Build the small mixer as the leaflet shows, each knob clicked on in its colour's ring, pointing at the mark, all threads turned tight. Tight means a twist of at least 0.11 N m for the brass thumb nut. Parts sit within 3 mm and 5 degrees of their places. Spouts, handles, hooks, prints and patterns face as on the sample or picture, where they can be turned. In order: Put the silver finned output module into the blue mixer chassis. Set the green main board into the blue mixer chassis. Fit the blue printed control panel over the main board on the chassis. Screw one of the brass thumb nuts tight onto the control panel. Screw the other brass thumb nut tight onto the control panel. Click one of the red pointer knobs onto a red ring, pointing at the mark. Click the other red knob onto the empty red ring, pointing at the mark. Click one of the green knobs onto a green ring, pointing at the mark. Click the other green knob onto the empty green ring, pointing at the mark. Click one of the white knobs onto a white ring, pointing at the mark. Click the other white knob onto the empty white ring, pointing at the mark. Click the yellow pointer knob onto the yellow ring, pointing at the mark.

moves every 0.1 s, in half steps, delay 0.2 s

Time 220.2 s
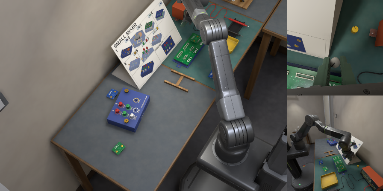C557 R535885613466593513524495597017e560797520

R450496397501428482500
R450498397502426483500
R451498399500424484500
R451496399499422486500
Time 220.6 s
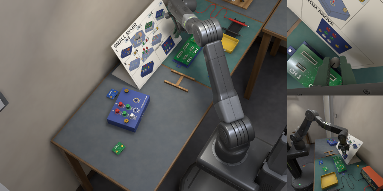C557 R524884591477597499470494595017e552787510

R451498399499422488500
R451498399497422490500
R452496400497420490500
R451496401497418490500
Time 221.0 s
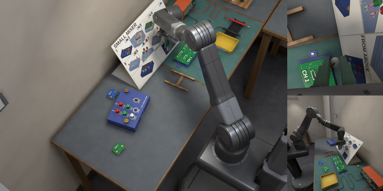C557 R513884569491599490421499562017e543780500

R451496401495418491500
R451496401493418491500
R452496403493416491500
R452496403491416492500
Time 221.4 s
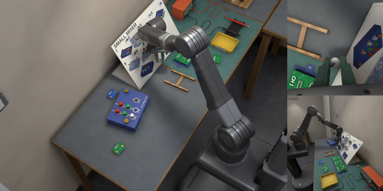C557 R502884547507599486400507504017e534775488

R450496404491416492500
R451496406491414492500
R451498406490414490500
R452496406487414490500
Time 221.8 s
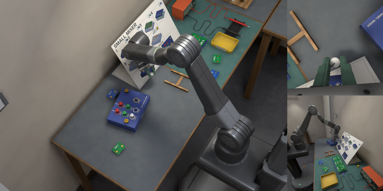C557 R491883526522597490419512442017e526772476

R450496407487414490500
R451496409489416489500
R450496410489416489500
R450496414489420489500
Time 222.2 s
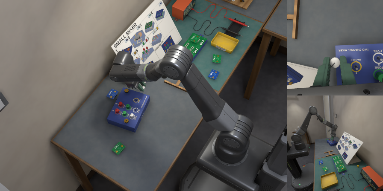C557 R481883508533595499466510407017e518772462

R460498430491436489500
R472500448493452491500
R482506468493468495500
R490508480496482498500
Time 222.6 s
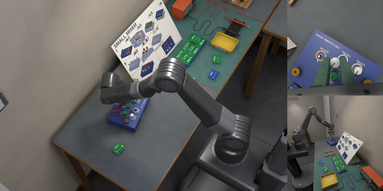C557 R469882489538591514528503404017e512772449

R497506490499492498500
R500500497
hold
hold
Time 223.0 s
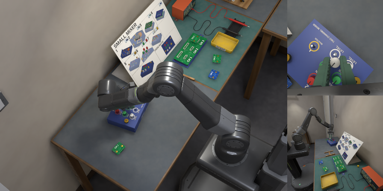C557 R467884485539591517540500408017e510773445

hold
hold
R504500502
R505500503
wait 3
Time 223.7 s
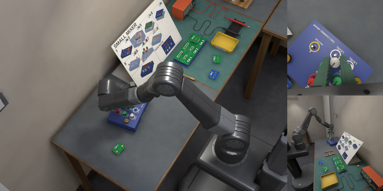C557 R467884485539591517540500408017e510773445

R507506502
R511516504
R515524506501498502500
R515526506
R511522504500498500500
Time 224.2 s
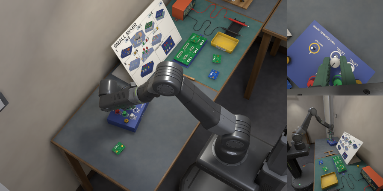C557 R468886486539591517540500408017e510774446

R505518503
R503514500
R503510500
R502504499
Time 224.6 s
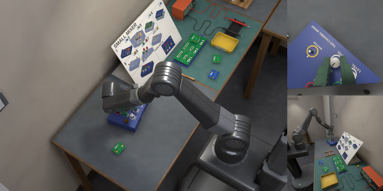C557 R470891487538591517541500409017e508775447

hold
hold
hold
R503506500
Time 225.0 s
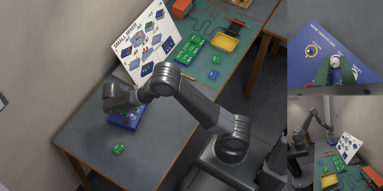C557 R470893487538591517541500409017e507776447

R503514500
R503518500
R503518500
R503516500
R503516500
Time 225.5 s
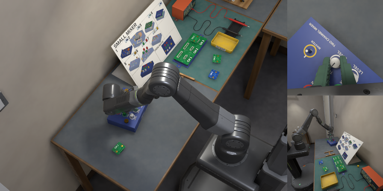C557 R470895487538591517541500409017e506777447

hold
hold
R503506500
R503500500
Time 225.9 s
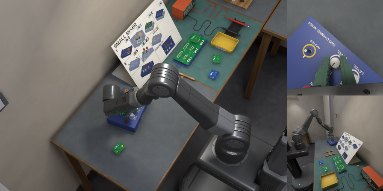C557 R470896487539591518541501409017e505778447

R503498500
hold
hold
R503498500500500500510
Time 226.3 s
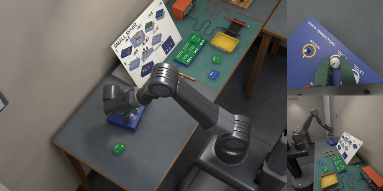C557 R470896487538591518541500409017e506778447

R503498500500500500509
hold
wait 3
R502490499
R500478500
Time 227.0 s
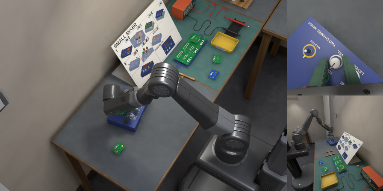C557 R470896487538591518541500409026e506778447

R504462505500504500510
R511446514500514500500
R523448533499532498500
R542470556496554495500
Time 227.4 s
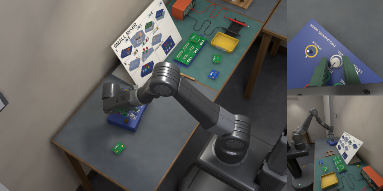C557 R470892487539591517540500408026e508776447

R554488575497572492500
R559496581497582492500
R558500584495588491500
R557500585494588492500
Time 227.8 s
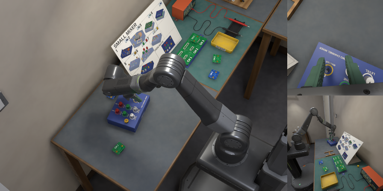C557 R478884499544590499503498400036e512775458

R554502585492586493500
R551500584493586495500
R550500586492586496500
R548500587490584497500
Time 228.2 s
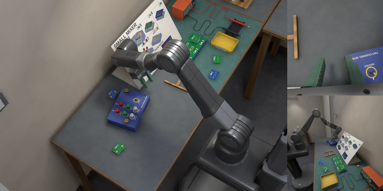C557 R490885517538586466440495420036e517781479

R546502591490582497500
R544500592492580499500
R543500593491580502500
R543500593490580503500
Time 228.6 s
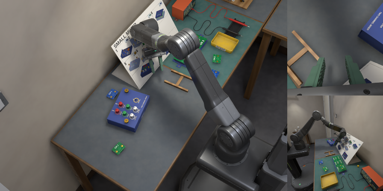C557 R500885537510582444404493473036e529788498

R541500595490578503500
R541498598491576505500
R542498599492574506500
R545498602492574509500
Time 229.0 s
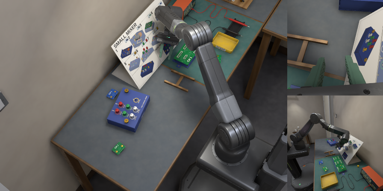C557 R510885559473577442406492533036e545794513

R545496602492572509500
R547496603495570509500
R546496604496570511500
R544496608496570511500
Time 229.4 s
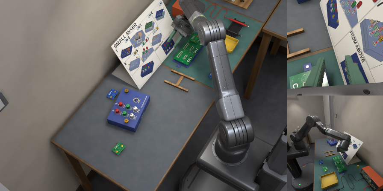C557 R520885582441571461439492579036e560799521

R535502612495570509500
R523506617493572511500
R510514617494570512500
R496526612496566511500
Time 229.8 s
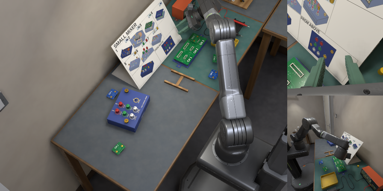C557 R529885606424565495488494599036e571803525

R484544594497552510500
R473562562499532506500
R470564533500516503500
R474546513501506502500
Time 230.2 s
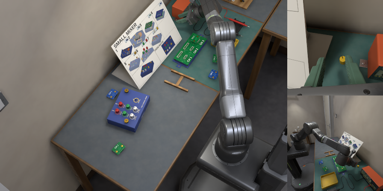C557 R530891630424558528535500594036e572813530

R484524502
R493508498
R498500497
hold
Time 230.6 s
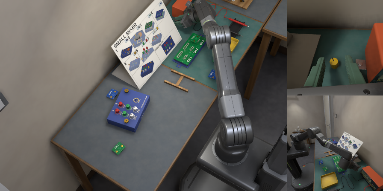C557 R525901636425557534542501591036e569822533

hold
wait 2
R498498494
hold
R499496496
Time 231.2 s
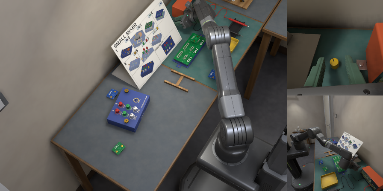C557 R525902636425557534542501591036e569822533

hold
hold
R496504498
R492510499502502499500
R488518501
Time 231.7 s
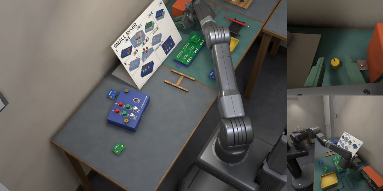C557 R524902635425557534542501591036e569822533

R488520501500500500492
R491520502500500500500
R493512501
R494506499
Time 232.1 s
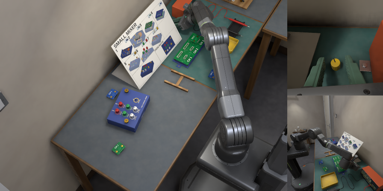C557 R522906636426558534542500591036e567825533

hold
hold
R503496498500500500472
hold
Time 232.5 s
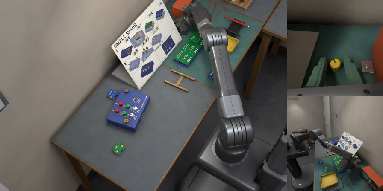C557 R521908636426558535542500591028e566827534

hold
hold
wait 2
R505486493
R511472491
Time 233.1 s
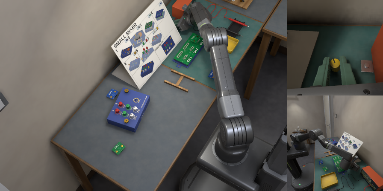C557 R521908636426558534542500591017e567827534

R523448487
R532428480
R534416466497502500500
R524416450494506499500
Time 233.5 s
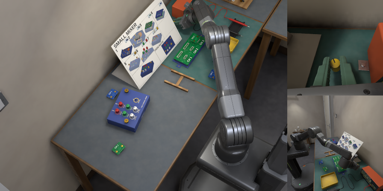C557 R525900635426557535542500591017e568821532

R504432431493512498500
R485454413491518495500
R473468404492518493500
R468474401494518492500
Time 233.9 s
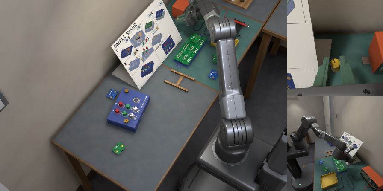C557 R528884622429560538549503587017e570800523

R468478401497518492500
R467480403498516494500
R470480409499512493500
R473482420502510493500
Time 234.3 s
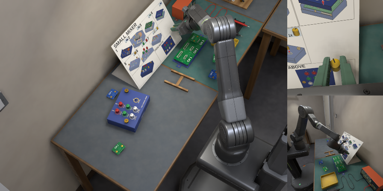C557 R521879601438564545561503579017e564780507

R479486440502508496500
R487490464500504497500
R495494484
hold
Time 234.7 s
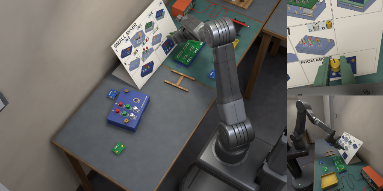C557 R516876586444566550567500575017e560769494

hold
hold
R498496484498502501500
R491492466497502502500
R481484441494504502500
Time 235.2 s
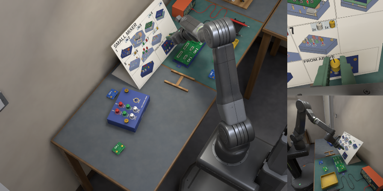C557 R515876585444567550567500575017e560768492

R474478421491508505500
R467474403489508506500
R467476396491508505500
R464482396503508498500
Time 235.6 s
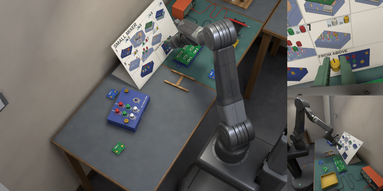C557 R512873574445568549569505572017e559763484

R465488403515510493500
R474494431518508494500
R488500461515504493500
R491502476511502494500
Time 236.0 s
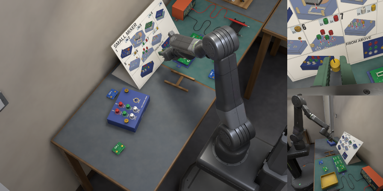C557 R504869552449567554574503567017e557755467

R494504477511502494500e501498492
R500508474511502491500e491500489
R493500478511502494500e476500483
R481494476513500497500e475500484
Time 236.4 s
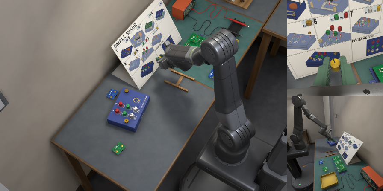C557 R501870545454564562576493565017e555754463

R482500471515500496500
R474510441513498497500
R461520411510496500500
R452526400502492506500
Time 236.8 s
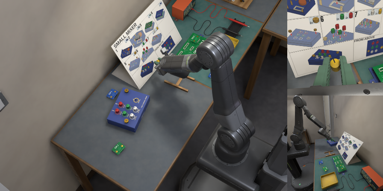C557 R499870539456559568576484563017e551754460

R451532399493490511500
R452532400489488511500
R451532401489488511500
R453530407489486511500
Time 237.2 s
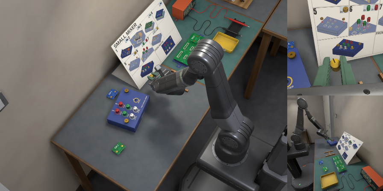C557 R489876519451556567573485566017e541756453

R461530418487488510500
R475524446492492506500
R487518470495494504500
R496508488
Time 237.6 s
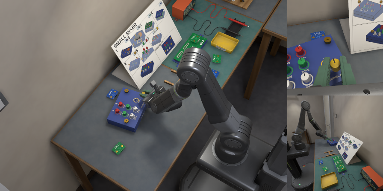C557 R479883499441557557568497573017e531759447

hold
hold
hold
hold
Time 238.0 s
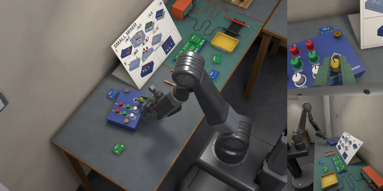C557 R477886495438557554566500575017e528761446

R501500502
R502500503
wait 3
R493502508
R484506515501502502500
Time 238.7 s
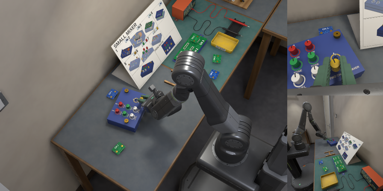C557 R477886496438557554566500575017e527761446

R474510525
R469512529
R474512523
R487514513500502500500
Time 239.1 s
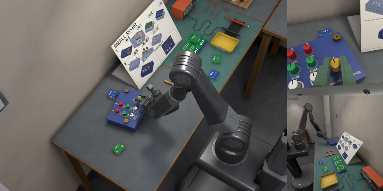C557 R474887499439557555566500575017e525763448

R497514505
R500512500
R502506499
hold
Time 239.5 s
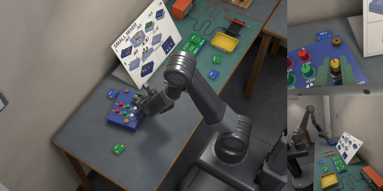C557 R470890502439557555567500574017e520766451

hold
R502508499
R502516499
R502524499
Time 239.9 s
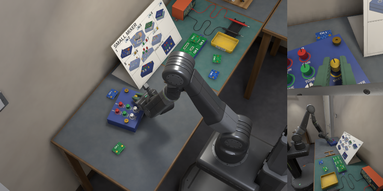C557 R470891502439556556567500574017e519767451

R500534500
R500540500
R497536502
R497528505
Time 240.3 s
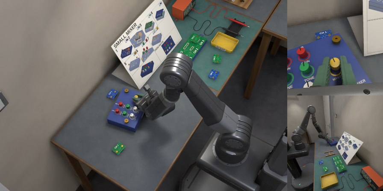C557 R470893502438555556567500574018e517769452

R501514502
R504496499
R504488499
R502488499
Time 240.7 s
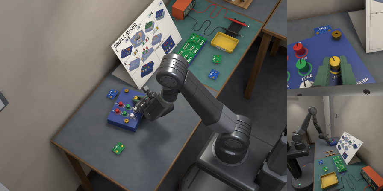C557 R469897502439557555567500574017e514772453

R502494499
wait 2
R503498500500500500510
R503496500
R502490499
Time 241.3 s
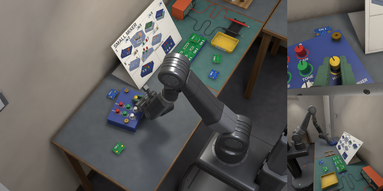C557 R470895502439557555567500574017e516770452

R503482500
R503476500
R503478500
R502486499
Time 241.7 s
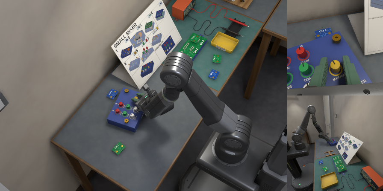C557 R470892502439557555567500574027e518769452

R502494499
hold
R502500499501500502473
hold
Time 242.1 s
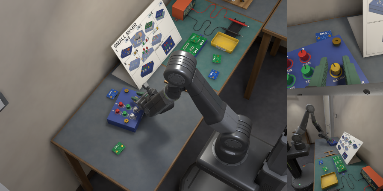C557 R470890502439557555567500574027e521766451

hold
hold
R503500500
R503506500
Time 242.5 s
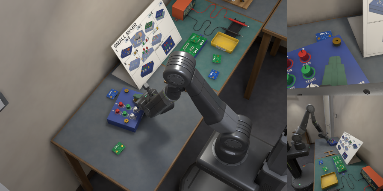C557 R470890502439556556567500574000e520766451

R500512500
R500518500
R503524500
R503530500
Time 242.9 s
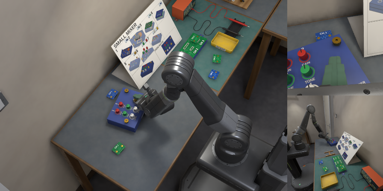C557 R469891502438556556567500574000e519768451

R503536500
hold
hold
R504526499
